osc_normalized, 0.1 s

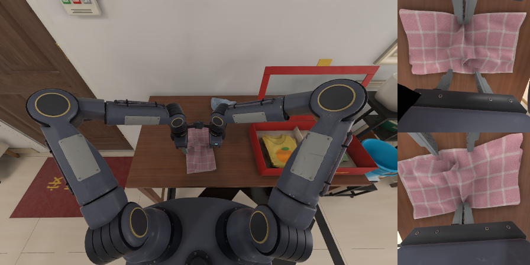R 423 -59 14, 0 12 -99, 100 0 0, 2. L 412 63 25, 0 -12 -99, -100 -1 0, 53. Base. Head 0 54. Camera 45 0 650, 58 0 -81, 0 -100 0

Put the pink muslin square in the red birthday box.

[0.000, 0.000, 0.000, 0.000, 0.000, 0.000, 1.00, -0.001, 0.001, -0.011, 0.000, 0.000, 0.000, 0.04, 0.000, 0.000, 0.000, 0.000, 0.000]
